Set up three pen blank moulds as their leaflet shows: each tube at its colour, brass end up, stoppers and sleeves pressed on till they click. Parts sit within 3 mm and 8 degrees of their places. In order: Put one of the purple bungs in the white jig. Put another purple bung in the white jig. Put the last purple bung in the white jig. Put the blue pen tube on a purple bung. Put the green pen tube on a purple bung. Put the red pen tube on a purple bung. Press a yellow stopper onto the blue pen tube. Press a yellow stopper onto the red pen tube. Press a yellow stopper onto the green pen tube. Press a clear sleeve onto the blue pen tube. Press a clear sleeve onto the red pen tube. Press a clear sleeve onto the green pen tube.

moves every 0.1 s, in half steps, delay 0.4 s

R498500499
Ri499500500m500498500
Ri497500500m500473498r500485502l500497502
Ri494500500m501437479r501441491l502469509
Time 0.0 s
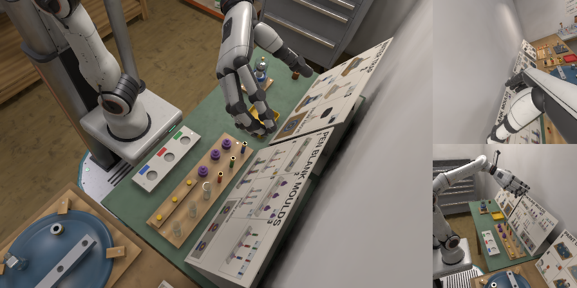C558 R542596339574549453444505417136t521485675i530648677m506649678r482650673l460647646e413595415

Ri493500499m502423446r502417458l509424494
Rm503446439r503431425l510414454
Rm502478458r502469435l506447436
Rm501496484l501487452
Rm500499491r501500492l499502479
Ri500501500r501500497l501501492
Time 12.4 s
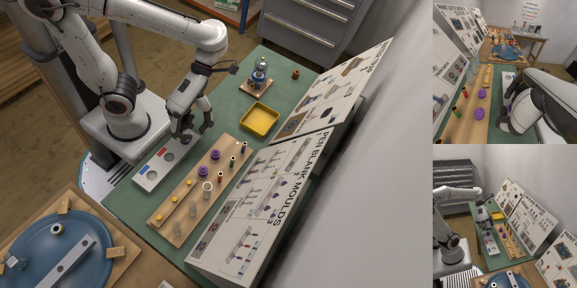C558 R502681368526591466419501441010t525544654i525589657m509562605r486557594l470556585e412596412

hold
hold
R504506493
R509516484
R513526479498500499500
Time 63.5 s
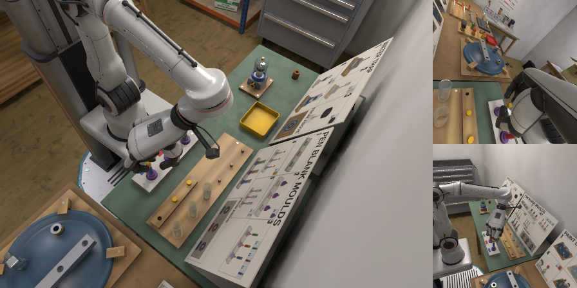C558 R473672331495600500404495472010t525544655i525589657m509562605r486557593l470556584e431594411

R504524495
R500510500499498497500
hold
hold
hold
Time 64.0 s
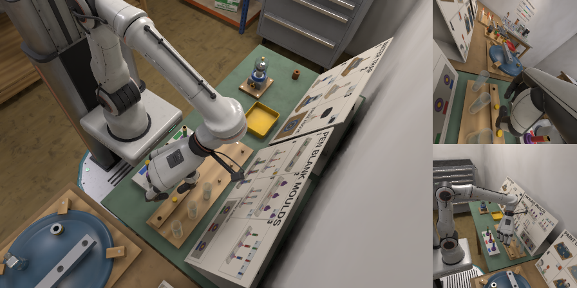C558 R483685322495600499409495459010t525544655i525589657m509562605r486557594l470555584e438594405

R496512499
R496526499498500499500
R496530499
R498524499
R498514499
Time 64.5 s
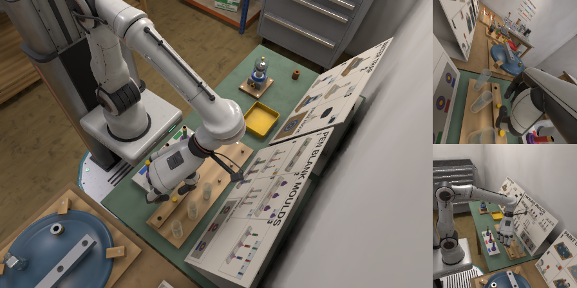C558 R483686322496600498409496458010t525544655i525589657m509562605r486557594l470555584e438594405

hold
hold
hold
Rt500502500i500497500
Rt500505500i500495500
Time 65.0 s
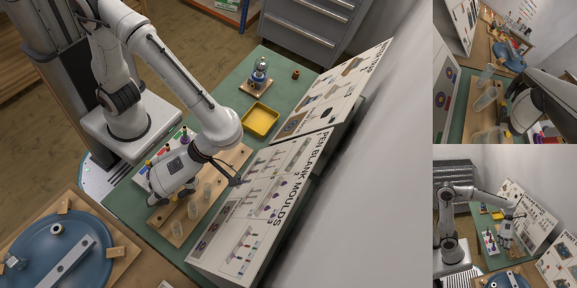C558 R482692321496600498409495459010t525544655i525589657m509562605r486557594l470555584e439595404

Ri500495500
Ri500495500
Rt500502500i501495500
Rt500502500i501495500
Rt500503500i501494500
Rt499498500i500495500
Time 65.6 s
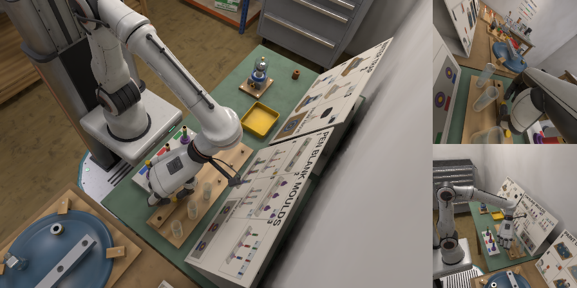C558 R482692321496600497409495459003t525549655i525585657m509562605r486557594l470555584e439595404

Rt500498500i500498500
Rt500504498i500496497m500500499r500500499l500500499
Rt501506498i501496497m500500497r500500497l500501498
Rm500500496r500500496l500501497
Rt501506498m500500496r500501496l500501497
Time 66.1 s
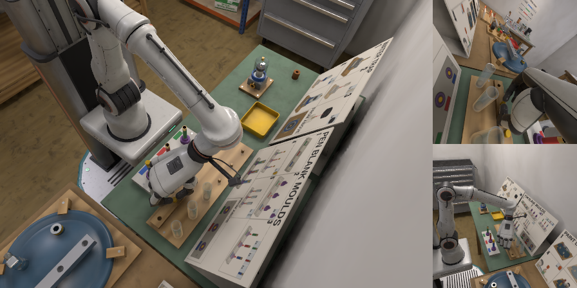C558 R482692321496600497409495459000t524548655i526578657m509562605r486557594l470555584e439595404

Ri501495498m500500496r500501497l501500497
Rt501507497i501494497m500501496r500501497l501500497
R500498500r500501497
R500490500t501508497i501493497m500500497l500501498
R499478502
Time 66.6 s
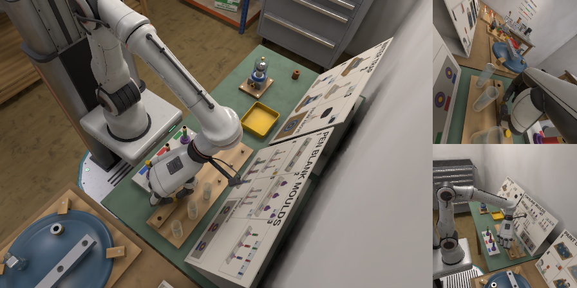C558 R482692322496600497409495459000t524550655i527578657m509562600r486558589l470557580e439595404

R496462505t501509496i501491495m500500498r499501498l500501498
R496450511t501510496i501490495m500501498r499501498
R492440531
R487436555t501512495i502489494m500500498r500501498l501500498
R483442574500500500500
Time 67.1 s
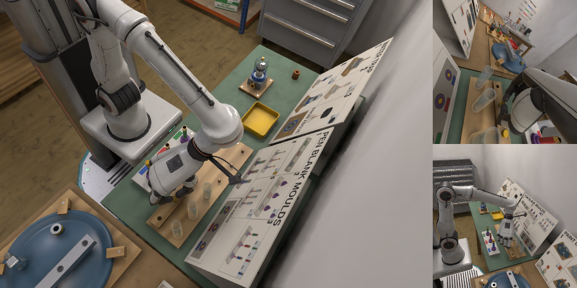C558 R482687322496600497409495458000t525550655i526578657m509562595r486559585l470558577e437594406

R482452584t501513494i502488493m500500498r500501498l500501498
R482460591
R482470589502500501500t502514493i503487492m500501498r500501498l500501499
R483486581
R486500565
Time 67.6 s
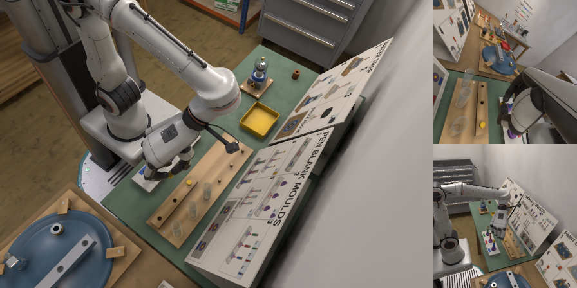C558 R479671338497600496409496458000t524550655i526578658m509563593r486560583l469558575e424594416

R492514539m500500498r499501498l500500499
R497520516
R499516504
hold
hold
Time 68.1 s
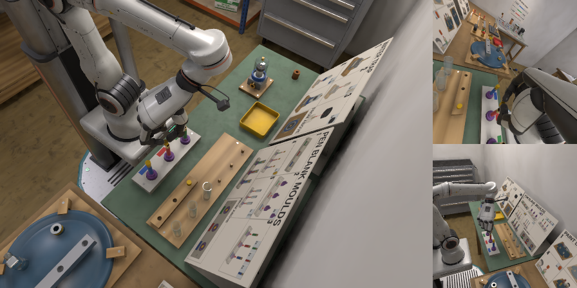C558 R475668357497600495409495458000t524550655i527578658m509564590r486561581l469559573e411596420

hold
R502504501
R504510501t501513494i501488493
R503514499t501509496i501492495m500501499l501500499
R500514500t501507496i501493496
R500514500
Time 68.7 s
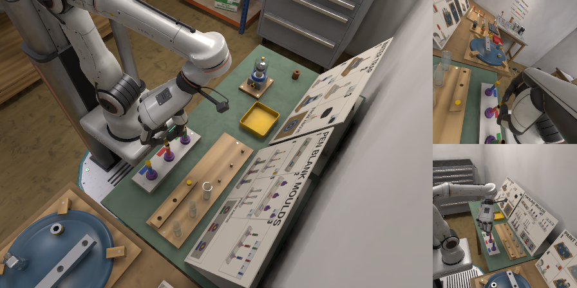C558 R475670357497600497409496458000t524550655i527578658m509564589r485561580l468559573e412596420

R500516500502500501500t501508496
R500520500t501510496i501491496m500500501
R497522501t501511497
R497522501t501512496i502489495
R497520501t501514496i502487495
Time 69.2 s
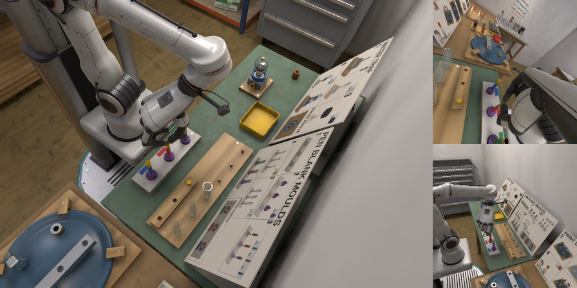C558 R475674357497600497409496458001t524549654i526578657m509565588r485561579l469559572e413595419

R499510502t502515495i503486494
R499502502
R498494499
R498488499
R500490500
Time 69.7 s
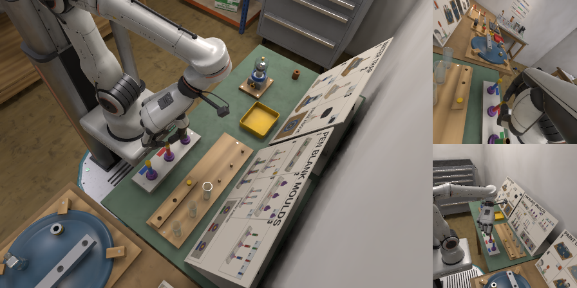C558 R475674357497600497409496458001t524550654i526579656m509565589r485561579l469559572e413596419

hold
hold
R498504499t502511495i501489494
R498508499t501504498i500496498
Rt500499500i500501500
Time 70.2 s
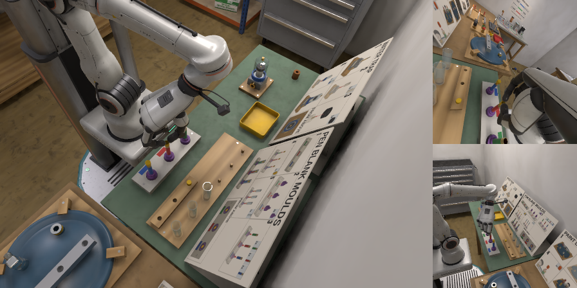C558 R475672358496600498409496458000t524551655i528579658m509565589r485561579l469559572e413596419

Rt500498500i500502500
Rt500497500i500503500
Rt500497500i499505500m500499502r500499501l500499501
Rt500493500i498509500m500499507r501497504l501498505
Ri498509499m500497511r501495506l502496506
